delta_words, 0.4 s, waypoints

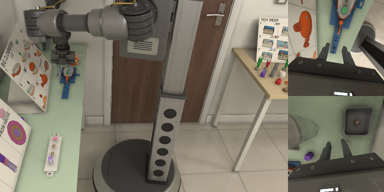R -520 840 1562, -17 98 -6, -34 0 94, 32. L -329 795 1197, 0 100 0, 99 0 12, 40. Base. Camera 892, 6 60 80, 100 -9 0

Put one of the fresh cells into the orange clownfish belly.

R right 6 up 3 away 43 tipaway 3 cw 11 tipright 10 L right 0 B500500500
